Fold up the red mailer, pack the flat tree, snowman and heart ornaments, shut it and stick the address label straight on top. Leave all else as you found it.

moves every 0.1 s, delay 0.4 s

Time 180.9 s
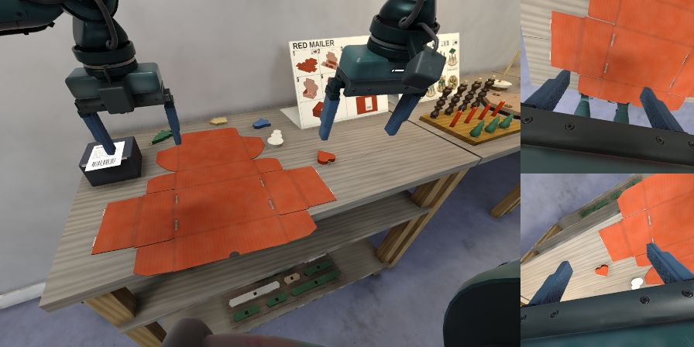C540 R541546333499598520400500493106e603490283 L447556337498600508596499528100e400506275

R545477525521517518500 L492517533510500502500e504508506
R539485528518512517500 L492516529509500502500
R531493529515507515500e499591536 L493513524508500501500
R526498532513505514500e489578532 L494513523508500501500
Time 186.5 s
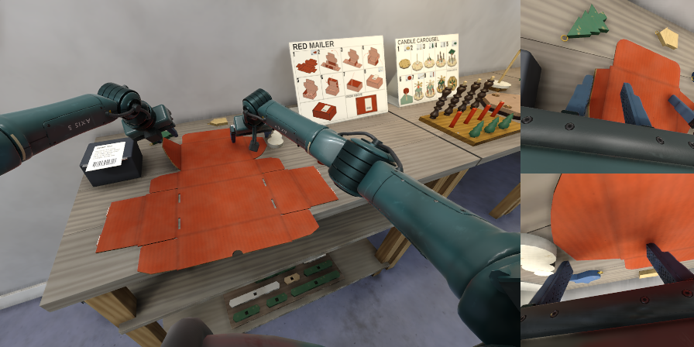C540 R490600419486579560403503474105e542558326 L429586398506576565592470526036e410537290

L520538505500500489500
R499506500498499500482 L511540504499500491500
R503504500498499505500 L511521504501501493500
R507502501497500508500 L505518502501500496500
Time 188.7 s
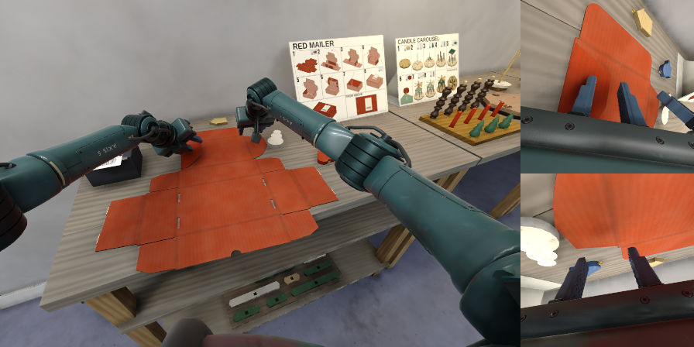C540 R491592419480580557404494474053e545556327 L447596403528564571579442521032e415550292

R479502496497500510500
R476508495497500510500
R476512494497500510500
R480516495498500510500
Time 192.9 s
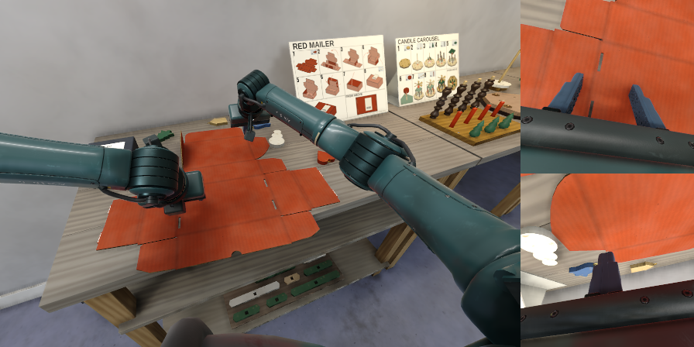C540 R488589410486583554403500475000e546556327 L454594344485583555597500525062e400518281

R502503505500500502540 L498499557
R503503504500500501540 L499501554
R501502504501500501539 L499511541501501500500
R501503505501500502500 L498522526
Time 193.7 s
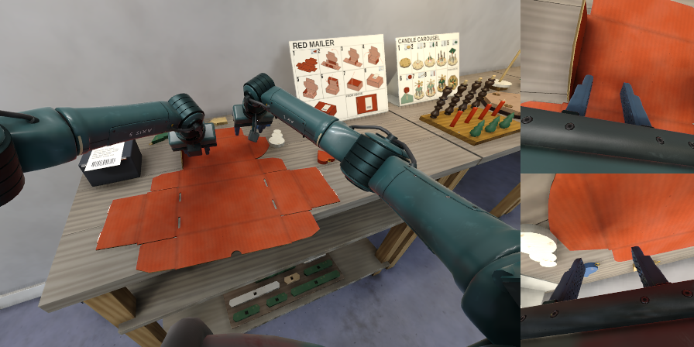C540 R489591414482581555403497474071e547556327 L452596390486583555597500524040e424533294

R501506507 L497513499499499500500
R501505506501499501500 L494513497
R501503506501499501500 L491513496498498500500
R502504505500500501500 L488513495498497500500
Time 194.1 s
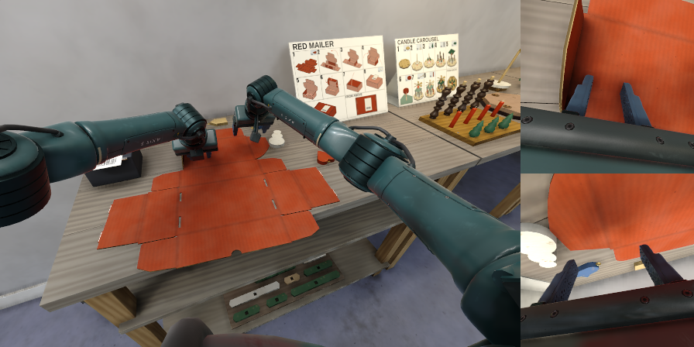C540 R490592416481581556404495474088e546557327 L452600392486581556597500524040e428538296

R500502503500500501500
R500502502 L492513497
hold
hold
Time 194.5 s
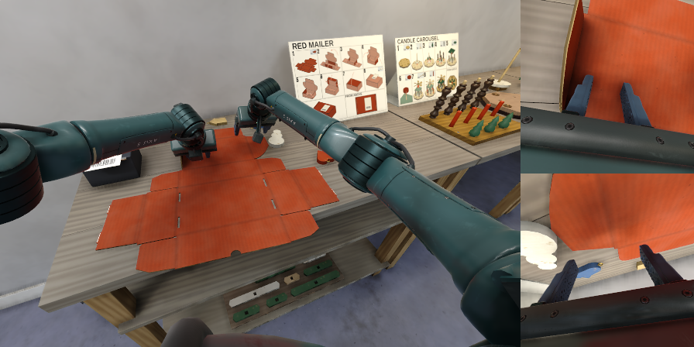C540 R490594418479580556404493473088e546557327 L451600392486581557597500524040e426537296

hold
hold
L490513496
R499503501 L487513496
R500509501500501500500 L489513496
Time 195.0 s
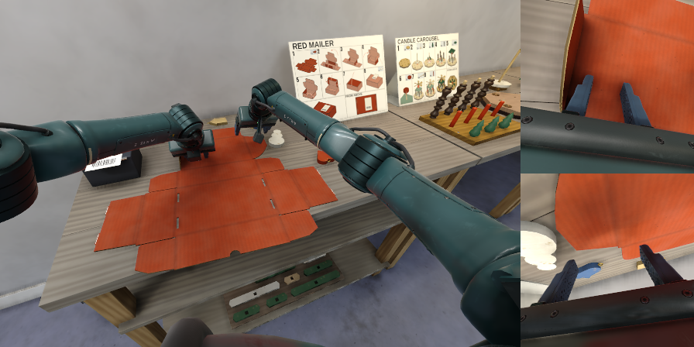C540 R491594419478579556404492473088e546557327 L450600391485581557597499526040e425537295

R502517501500502500500
R502517501 L497513499
R500513501 L501513500
hold
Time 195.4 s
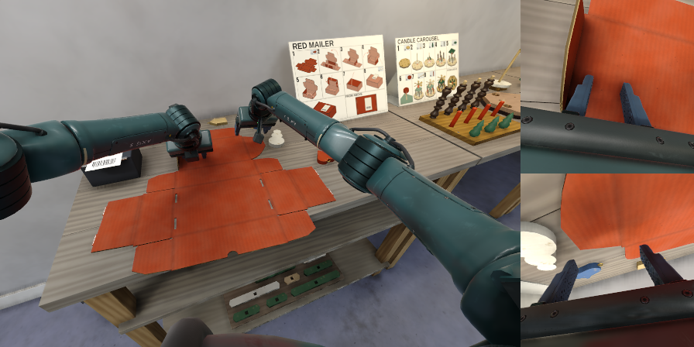C540 R491595419478579557404492473088e546557327 L448600391485581557597499526040e424537295

R499505501
L501514499
hold
R498505501499500500497
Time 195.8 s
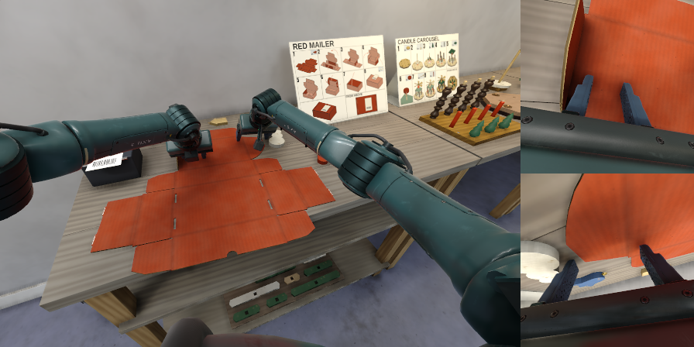C540 R492600419479579557403493475088e546560327 L449600391485581557597500526040e424537295

R492504500
R485503498
R485502498500499498500
R492500500501499495489
R494495500501499494500
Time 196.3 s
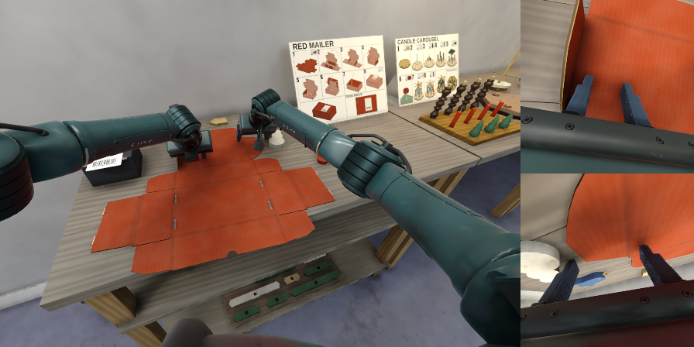C540 R492600419480579558403494475085e546560327 L448600391484581557597500526040e424537295

R493491498501498495485
R493485498499498504500
R490481497496499514483
R487480497494499519500
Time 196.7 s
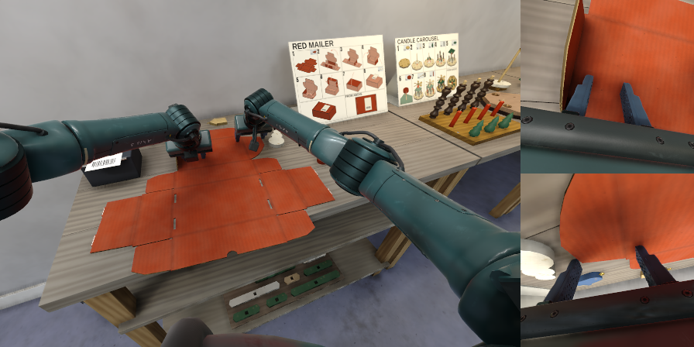C540 R490600419486580559403500476076e542558326 L448600391484581557596500527040e424537295

R483484495494498521486
R479490494494498520500
R475498493494498518490
R472507493494499515500
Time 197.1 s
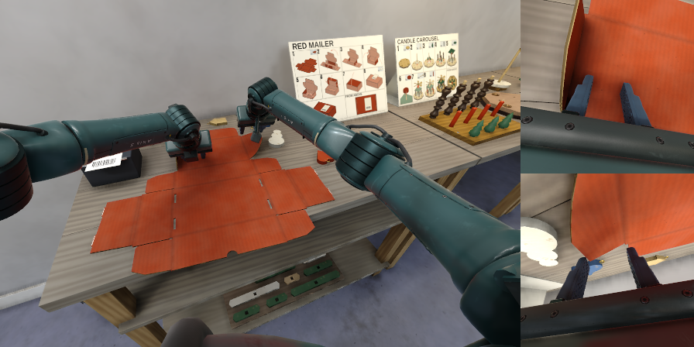C540 R491592419479579558403492476051e544556327 L448600391484581557596500527040e424537295

R471516493494499512500
R473525494494499510500
R476531495494500510500
R485536498494501509500
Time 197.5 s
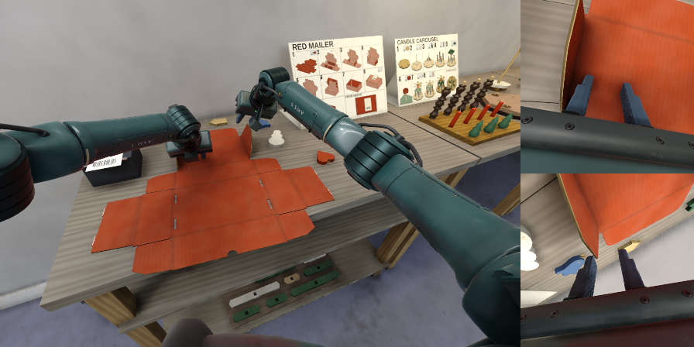C539 R484583418458574553409466476032e548556328 L448600392484581557596500527040e424537296

R484525498496499510500e490515494
R489518498498499506500e492512495
R493515499499500503500 L503511499
R496509500 L503499499
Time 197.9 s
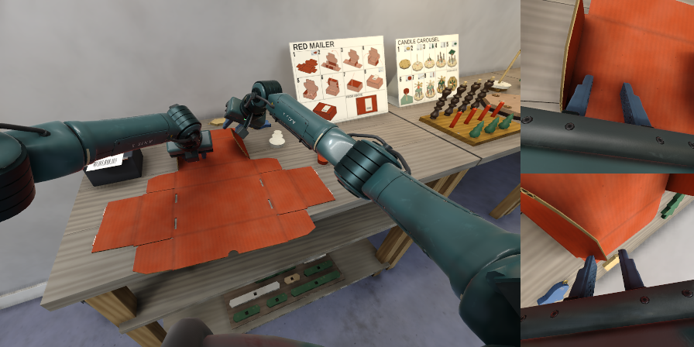C540 R473590414446569549416450478032e545560326 L448600391484581557596500527040e425537295

R499505501 L505485494
R503497501501500494500 L508478477
R509488502502500488500 L511480459499500500540
R512483503504500486500 L511485446499500500540
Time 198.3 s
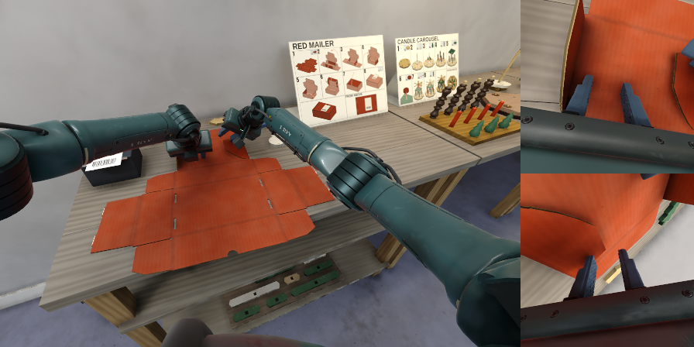C540 R470595413441565547420443479032e542565324 L448600391484581556596500527040e424537295

R512487504504500484500 L508488439499500500540
R512492503504500483500 L503492434499500500537e470472478
R511494502505500484497 L498496434e471477477
R514497499504500484500 L497500435499500500500e473484478
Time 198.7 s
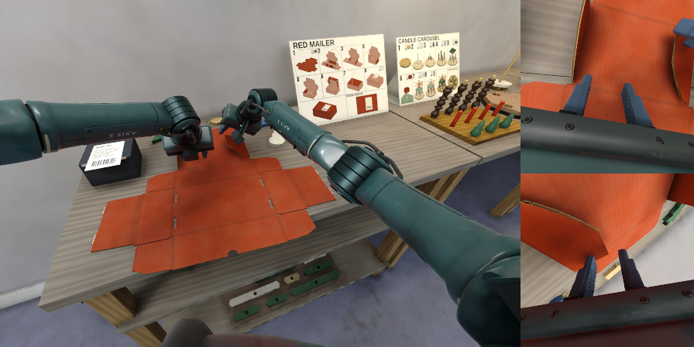C540 R472592414448571549415453477032e542562325 L453592378485582555596500526048e418528292

R516500494502500484500 L497505437e478490481
R519502490500500485500 L497516453498500500500
R519503488500500487487 L499530478
R513504491500500491500 L500533494499500500500
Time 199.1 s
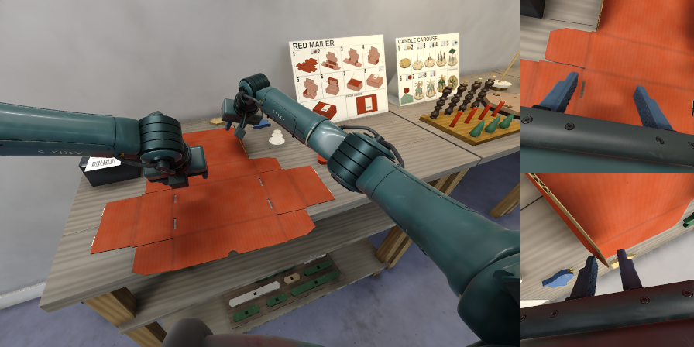C540 R477589415467578554406477475029e541556326 L453588349485582555597500526084e404516283

R506504495499500496480 L500526498
L500514499
R500502500 L499511499
hold
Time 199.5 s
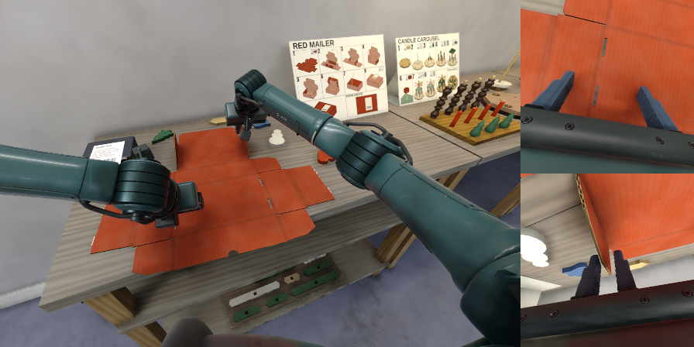C540 R485589410484582555403498475016e545555327 L453597333485583554597500526090e398516278

hold
R501490496502501500500
R502476489504500500508
R503467480503500501500
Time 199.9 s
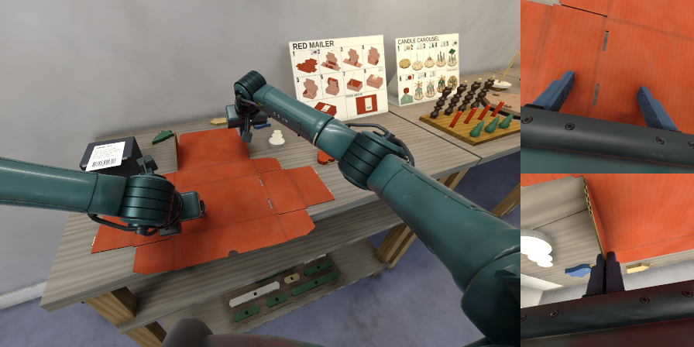C540 R485590409485583554404500474002e546556327 L453600334485582556597500525089e399520280

R504464472502499501500e522498500
R506464466503499502508e525499499
R507469461503499502500
R508476459503499502500
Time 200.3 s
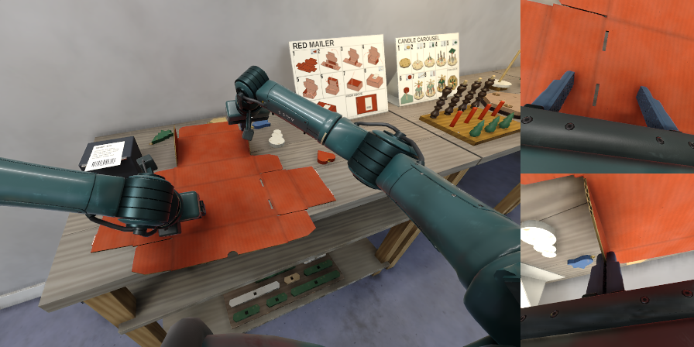C540 R487583406485579559403501474003e550555327 L453600333486582556597500524089e398520280

R509482456503499502500
R510488453503499502500
R510495452503499501500e519506494
R510503453503499501500e518512492
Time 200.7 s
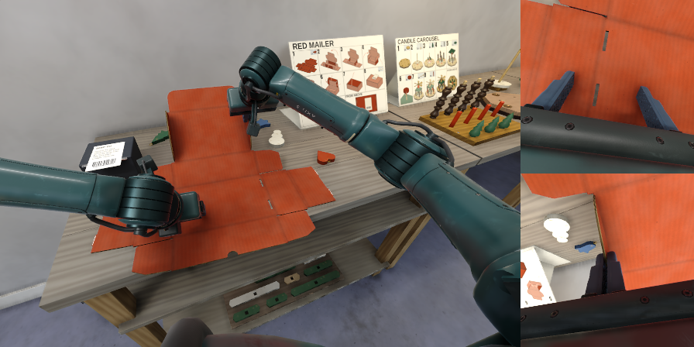C540 R490569392483574565403501474003e562555327 L453600333486582556597500525089e398520280

R510510453503499501500e518513491
R510517454503499501500e519510491
R508521458502499501500e519501493
R504516474e512498496
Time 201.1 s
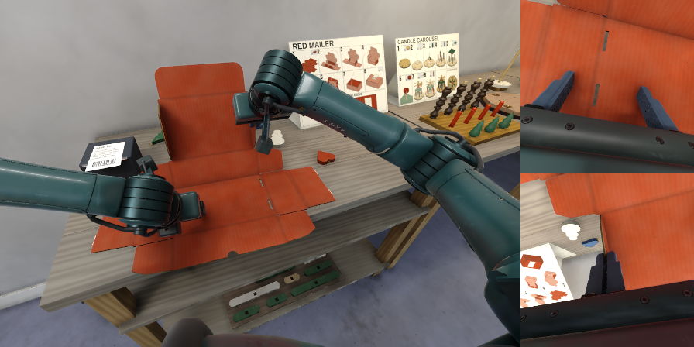C540 R496563372482568571403501474003e573557325 L453600334486582556597500525089e398520280

R499507495e503496500
R493498519495499498500e494493505
R488491537493499498500e486490508
R486489546494499499500e482491508
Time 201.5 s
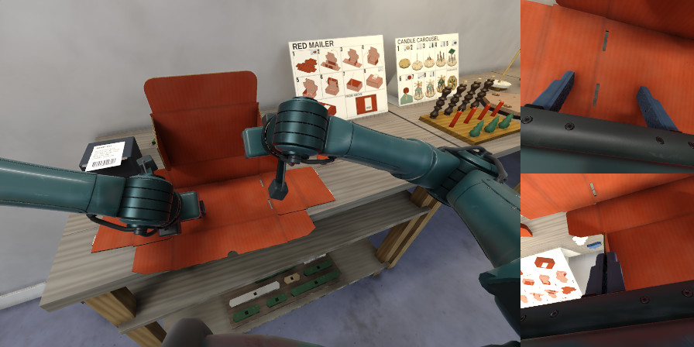C540 R501568353480562576403500475003e581560321 L453600334486582556597500525089e398520280

R486492546496499499500
R486497545497499499500
R487500543497500499500
R490502534498500500500
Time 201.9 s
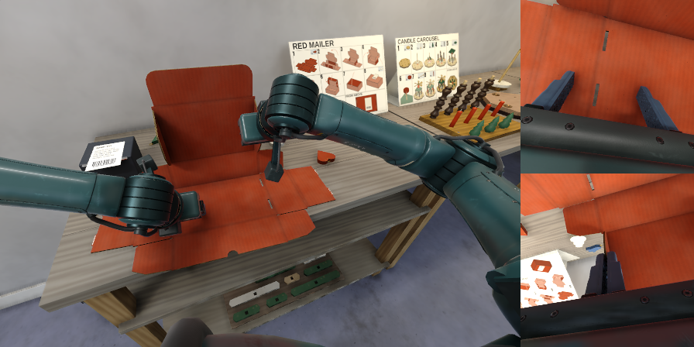C540 R498566363481568571403500474003e579557322 L453600334486582556597500525089e398520280

R493502523499499501521
R497495508500500501500
R503488498499501502497 L499509499497500499500
R517489501493501511500 L497498499491500498500
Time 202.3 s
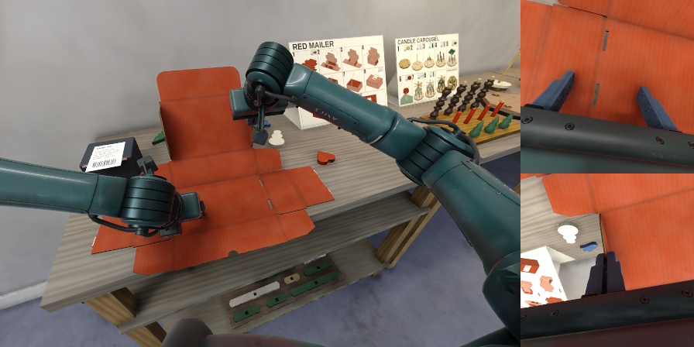C540 R493565381483574565404501474003e570553326 L453600334485582556597500526089e399520281

R530496510486502520500 L492488498485500497500
R527507516482503524508 L479488498482500496500
R513520517480502525500e511520493 L466493497481500495500
R501529519480502524500e499524495 L461499497481500495500
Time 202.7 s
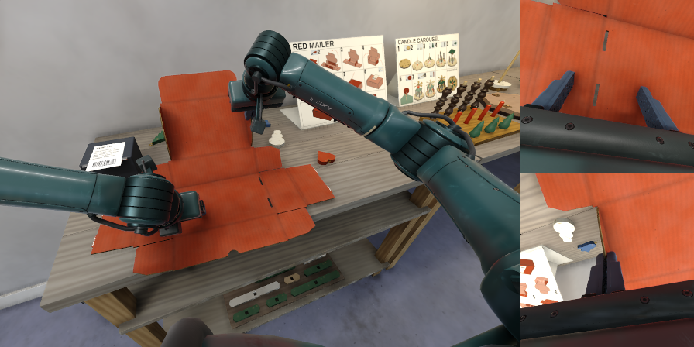C540 R493563384480576562404497473003e568551327 L453600333486583554597499526089e399520280

R495533521481503524508 L462502497482500495500
R494535522482504525508 L467506497485500496500
R493537522482504525508 L474511497489500497500
R492538521484504522508 L486515499494500499500
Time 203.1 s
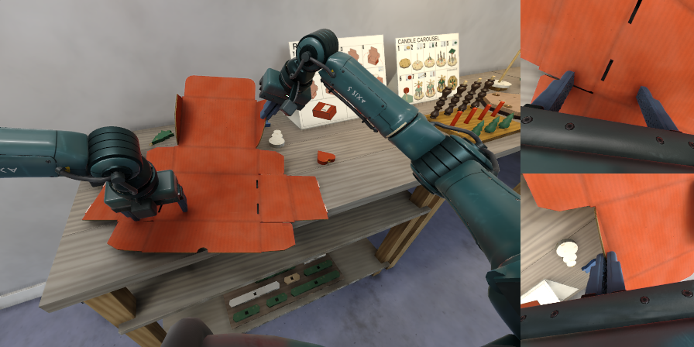C540 R502568390454580539411458481004e577556323 L442596332492595529596500526090e392517274

R490538518487504517500 L495517500
R487536512492503509500 L499517500
R483533506 L500518500500500500500
R484523501 L500519500
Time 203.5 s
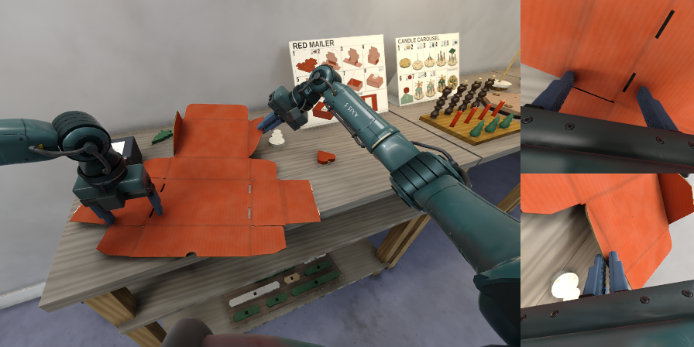C540 R498583399427566518433426500007e570564323 L429599331498600509596500526090e386521269

R486520498 L500520500
R492509500499499499508
R496505500499499498500
hold
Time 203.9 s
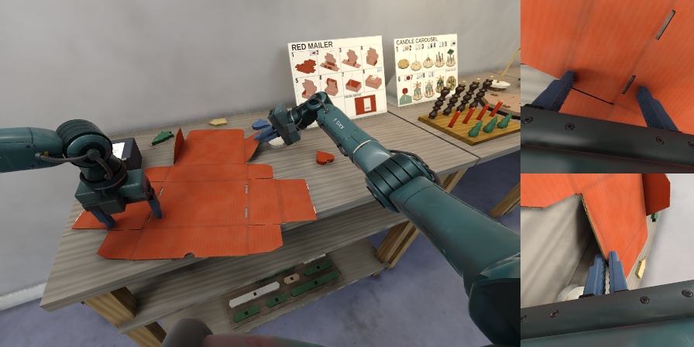C539 R495595405420558516442419509006e559566325 L428602332497600509596500528090e385524271

hold
R495494500503500491500
R493483498508501483500
R492476496513503478500
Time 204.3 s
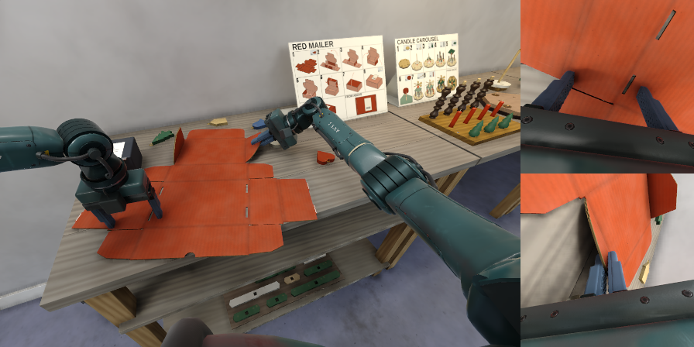C540 R493597404420558515442419509005e557567325 L428601332498600509596500528090e386524271

R491476494515503475500
R491478492515503474500e501485504
R490479490515504474500 L499519500
R490481488515504474500 L499516500
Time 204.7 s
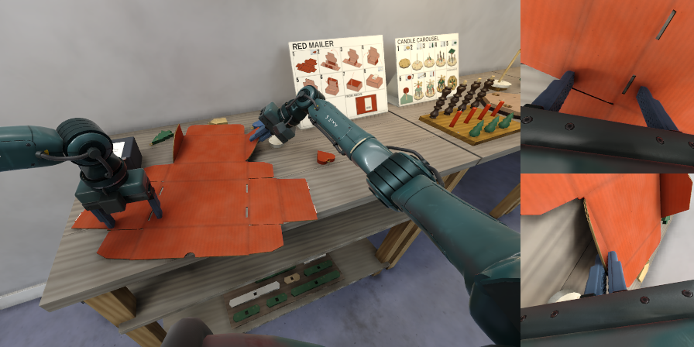C540 R492592403432570522429430503005e560565325 L428601331498600508596500528090e386523271

R490482487515503474500 L499513500
R491485487513503476500 L499510500
R492487488511502479508 L501507499e501499501
R495492495507498487500 L509506497501498500500e505495504
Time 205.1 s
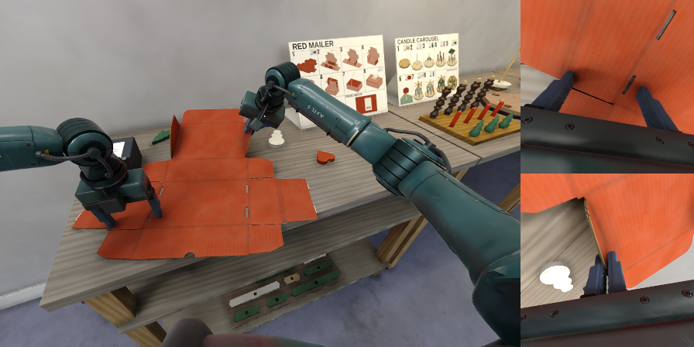C540 R490583400461582541409459495005e561559326 L428601331498600508596500528090e386523271

R499497501502494496508 L518506493500495500500e507497507
R502500504500492500500 L524507491500493500500
R504500506500492500500 L525507491500493500500
R505500506500493499500 L525507491499493500500
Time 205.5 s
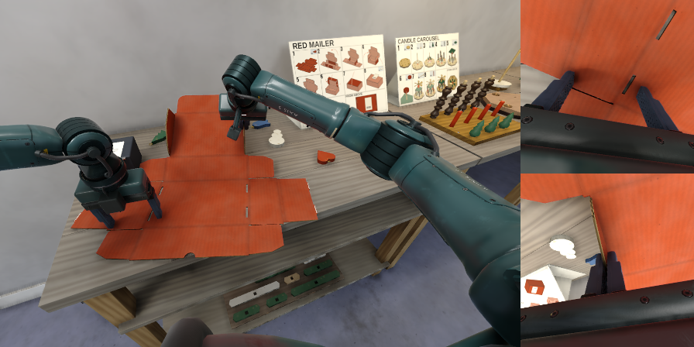C540 R487577395494580560400496495004e555551328 L428601331498600508596500528090e386523270

R505500506501493499500 L524507491499493500500
R504500507501492500500 L524507490499492500500
R504500507500493500532 L522507491500493500500
R503500505500496499500 L514507493500496500500
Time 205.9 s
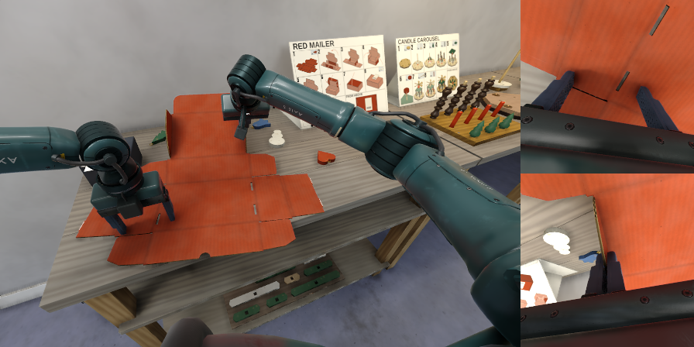C540 R488576396490579560401500484003e557551328 L438601328496600509593500538090e389521273

L506507496
hold
hold
hold
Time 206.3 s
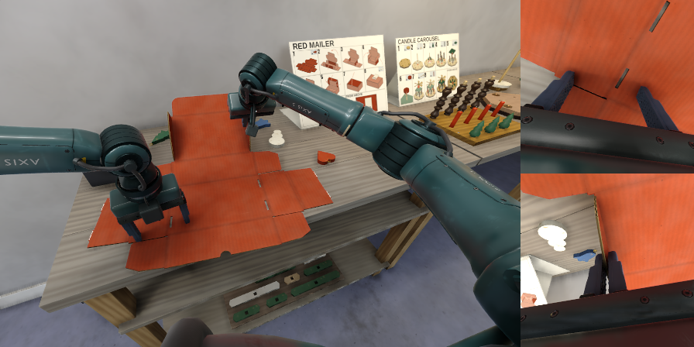C540 R490576399484579559403500474010e560551328 L446601325495600509588500547090e394520276

hold
R500501500
hold
hold
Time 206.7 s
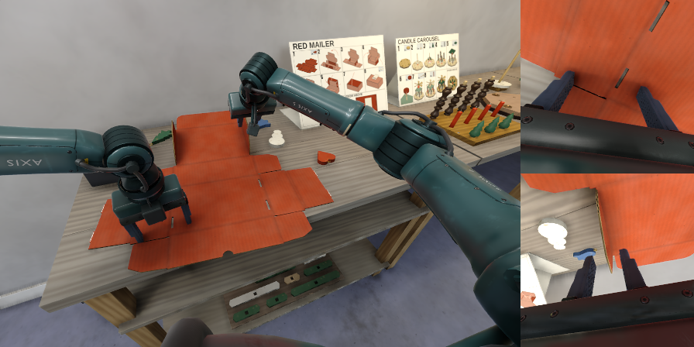C540 R489576399484579559404500473035e560551328 L447601325495600509588500548090e394520277

R497504506499501500495 L503496500510506504500
R494506511498503500487 L505486505522512508500
R494506511498503500500 L508485516527514510500
R496506508 L511493523526514510500
R498508507499501499500 L510504520519511507500e514499510
R499508507 L507511512511506504500e509504509
R498507506 L502514505505503502500
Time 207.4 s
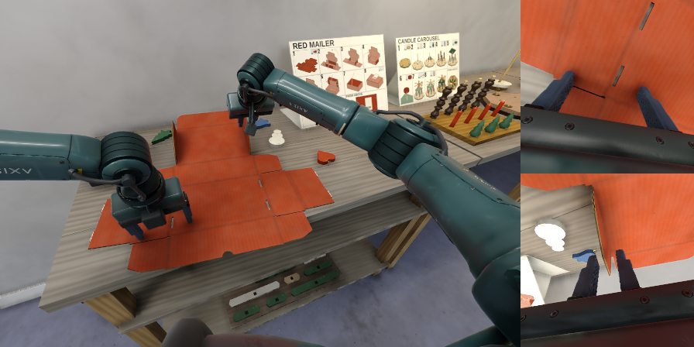C540 R488578401485580558403500475022e557550328 L448599325491596525592499540090e394516275

R499508505500500500478 L500515501
L500513500
hold
hold
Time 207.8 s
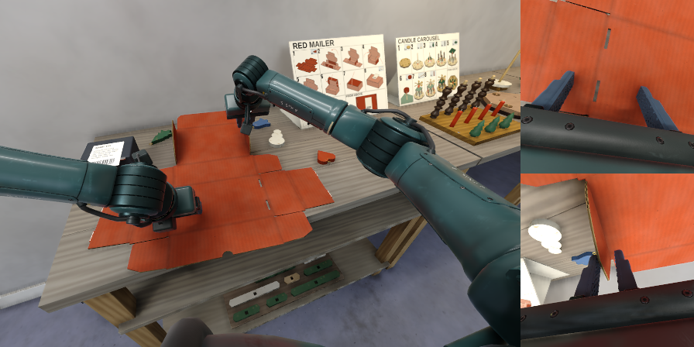C540 R487580405487581557403501477022e552550328 L452599333487584553597500524090e399515279

hold
hold
hold
hold
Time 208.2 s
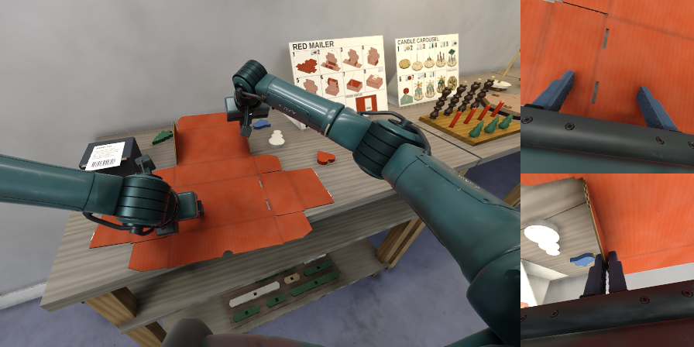C540 R487582406487581558403501477003e551551328 L452600334487582556597500523090e399517280

R500490491501500501508
R503478480503500502500
R506473468502500502500e525500499
R507473461502500502508
R507478456502500502500
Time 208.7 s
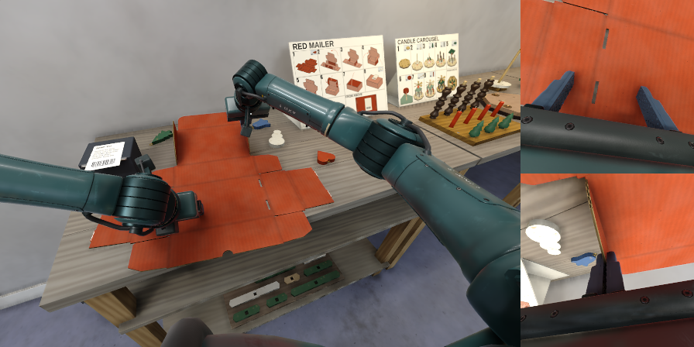C540 R487581406487580558403501477002e551551328 L452600334487582556597500523090e399517280

R508482454502500502500
R509489451503500502500
R509495450503499502500
R509504450502499502500
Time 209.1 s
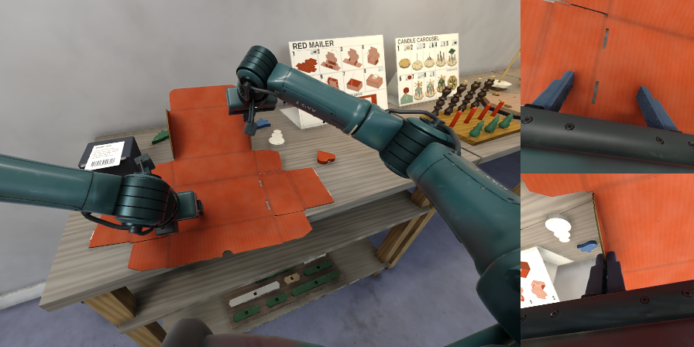C540 R491568393486574566403501478003e562550328 L452600334487582556597500523090e399516280

R509510450503499501500
R508517452503499501500e513514493
R507521456503499501500e512512494
R504517473e508503497
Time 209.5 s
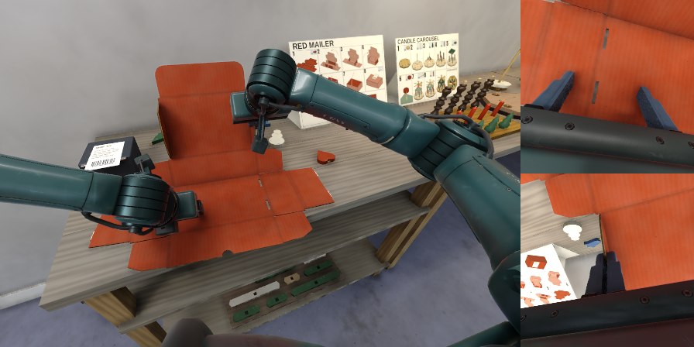C540 R495563372484568571402501478003e573550326 L452600334487582556597500523090e399516280

R499508493e503497500
R495498514495498499500e500489502
R492492529494498499500
R490489537495499499500
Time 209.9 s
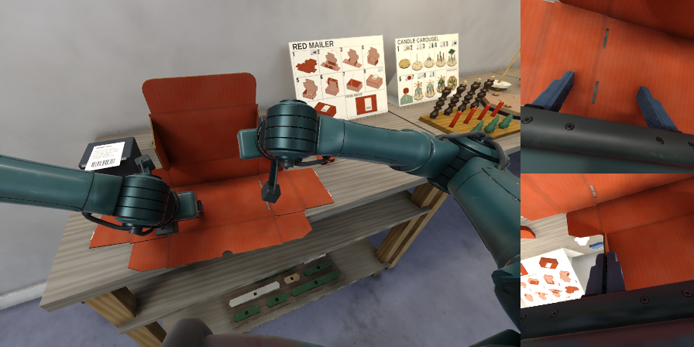C540 R500569352483562577402500479003e580554323 L452600334487582556597500523090e399516280

R490489538497499499500
R490494537498499500500
R489498537498499500500
R490500537497499500500
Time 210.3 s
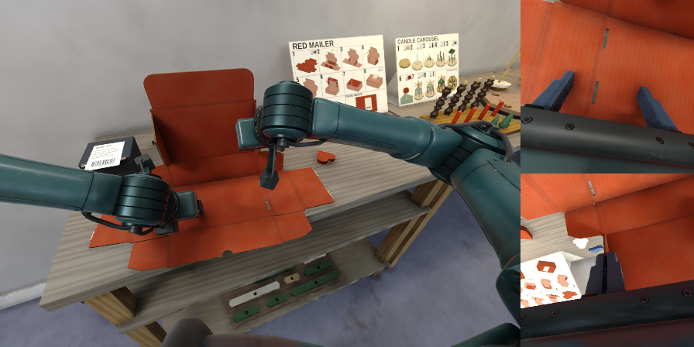C540 R498566360484567572402500478003e580550324 L452600334487582556597500523090e399516280

R490501536497499500500
R491503530499499501500
R494504522500500501527
R496503513500500501500
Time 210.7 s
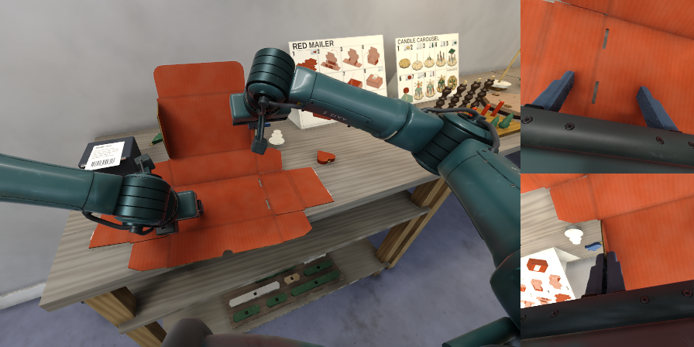C540 R494564375486572568402501478003e574547326 L452600334486582556597500524090e399516280

hold
hold
hold
hold
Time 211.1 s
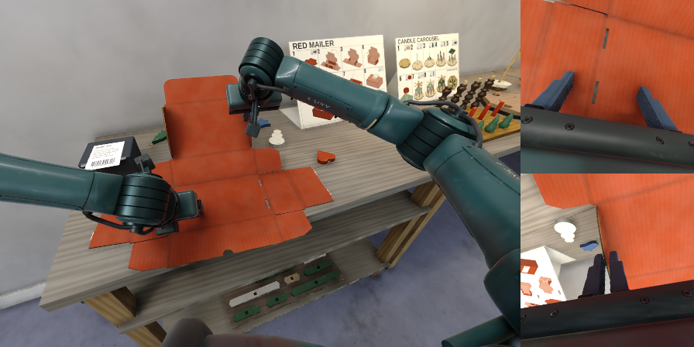C540 R491565386485575565403501478013e568546327 L452600334486582556597500524090e399516280

hold
hold
R515503508492500511470 L498500500491501498500
R528506514483501521500 L493489500484501497500
R528510516480501525500 L480485500482500496500
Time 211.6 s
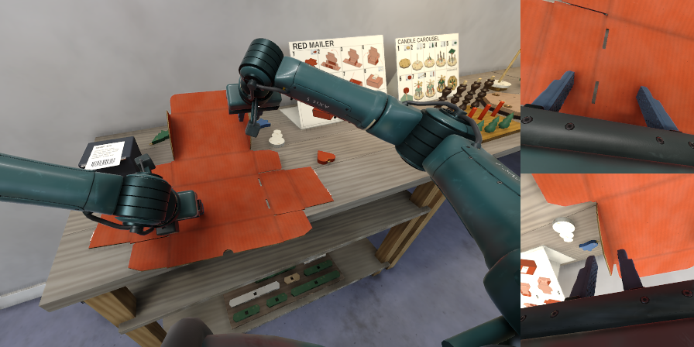C540 R491565386485574565403500477030e568546327 L452600334486582556597500524090e400516280

R518515515480501526500 L467491497481500495500
R506524517481501525500 L460499497481501495500
R499531518481501525500 L460502498482501495500
R495533517481501525500 L466506498485500496500
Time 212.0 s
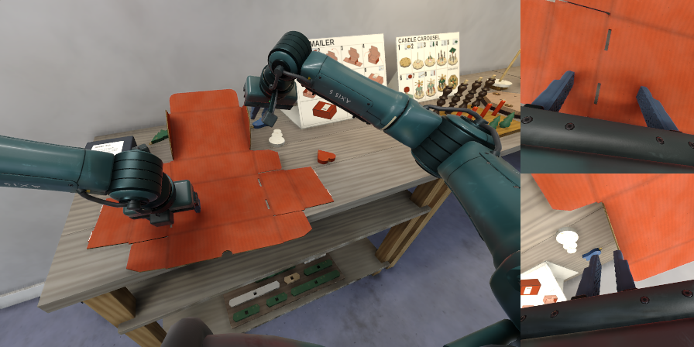C540 R499567390470579553405477480015e574548325 L449597334489590543597501524090e398514277

R494533516482501524500 L474510498488500498500
R492533515485500520500 L485514499493500499500
R489533512488500515500 L494516500
R485532507494501508500 L499517500
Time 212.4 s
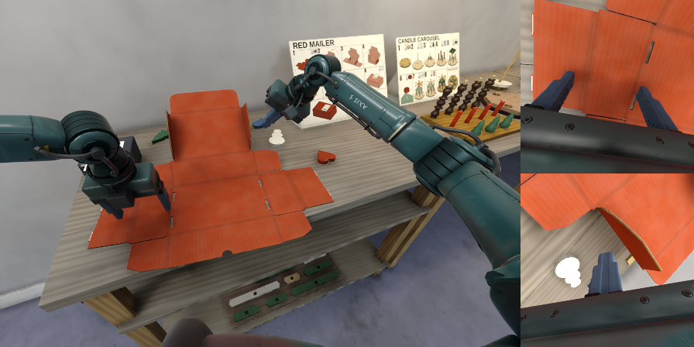C540 R501578397440574530422438495000e578556323 L432596333497599517597499524090e389516270

R484530505498501502500 L500518500
R490521504 L500519500e502505504
hold
R500503502
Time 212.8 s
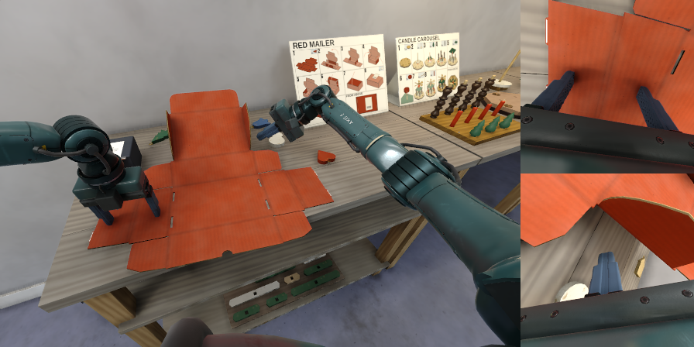C540 R497590403422561516440420509000e567564324 L427601332498600508597500524090e387520270

hold
hold
L500519500
R499502502
